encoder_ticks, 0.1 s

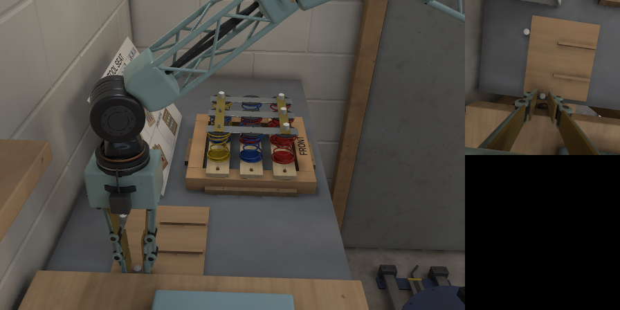R joints 2 62 63 0 55 105, 1035 -28 892, 0 1 -100, -95 30 0, 30. Torso joints 171. Base. Camera 1049 647 1575, -24 -80 -55, -96 28 2
2067,2755,2763,2052,2675,3248,30,171,0,0,2048

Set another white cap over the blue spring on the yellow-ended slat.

2067,2756,2765,2052,2671,3248,30,171,0,0,2048
